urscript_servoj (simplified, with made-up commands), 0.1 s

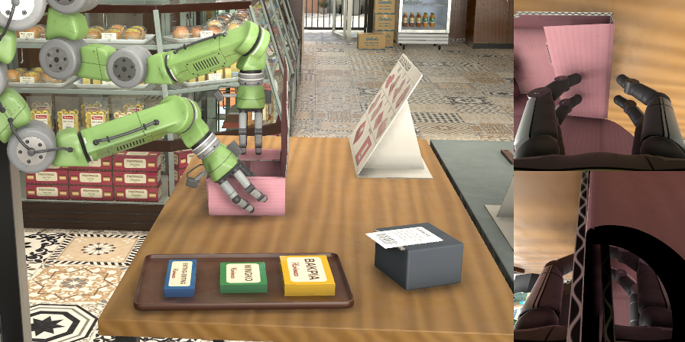R joints -17 -28 47 87 147 79 84, 544 -102 32, 66 2 -75, -3 100 0, 5, tips 18 -8 143, 18 14 142, -18 13 144, -18 -6 144. L joints -8 -11 83 38 55 -141 -24, 516 131 102, 1 -1 -100, -5 100 -1, 50, tips 18 32 147, 18 -34 147, -18 -36 147, -18 32 147. Torso joints 679. Base. Camera 652 -1789 571, -6 96 -27, 100 6 0
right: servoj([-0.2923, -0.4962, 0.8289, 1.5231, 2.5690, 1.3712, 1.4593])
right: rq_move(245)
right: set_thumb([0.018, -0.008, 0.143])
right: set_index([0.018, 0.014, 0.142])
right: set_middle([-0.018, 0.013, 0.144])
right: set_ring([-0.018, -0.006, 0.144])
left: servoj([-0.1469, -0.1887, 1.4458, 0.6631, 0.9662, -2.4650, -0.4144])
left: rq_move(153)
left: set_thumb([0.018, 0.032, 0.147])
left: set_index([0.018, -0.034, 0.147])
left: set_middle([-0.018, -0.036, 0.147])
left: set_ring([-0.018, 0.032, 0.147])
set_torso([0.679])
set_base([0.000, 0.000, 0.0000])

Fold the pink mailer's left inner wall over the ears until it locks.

right: servoj([-0.2987, -0.5122, 0.8352, 1.5073, 2.5699, 1.3197, 1.4980])
right: rq_move(255)
right: set_thumb([0.018, 0.001, 0.139])
right: set_index([0.018, 0.009, 0.140])
right: set_middle([-0.018, -0.007, 0.135])
right: set_ring([-0.018, 0.012, 0.134])
left: servoj([-0.1539, -0.2862, 1.3168, 0.9081, 0.8208, -2.2997, -0.5209])
left: rq_move(175)
left: set_thumb([0.018, 0.026, 0.147])
left: set_index([0.018, -0.030, 0.147])
left: set_middle([-0.018, -0.031, 0.147])
left: set_ring([-0.018, 0.027, 0.147])
set_torso([0.677])
set_base([0.000, 0.000, 0.0004])
